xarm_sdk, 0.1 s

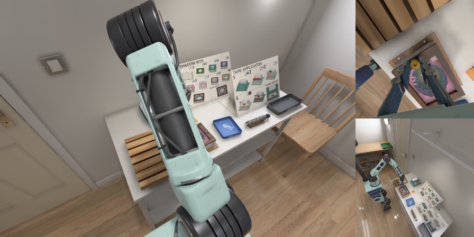R 428 -151 95, 0 0 -100, 95 -30 0, 24. Base. Head -29 46. Camera -8 96 767, 61 -33 -72, -48 -88 0
arm.set_servo_cartesian([427.6, -151.4, 95.4, 179.8, -0.3, 72.4])
arm.set_gripper_position(148)
base.move(0.0, 0.0, 0.0)
head.move(-28.7, 45.8)

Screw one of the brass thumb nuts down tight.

arm.set_servo_cartesian([425.8, -151.8, 95.4, 180.1, -0.3, 44.6])
arm.set_gripper_position(74)
base.move(0.1, -0.2, 0.0)
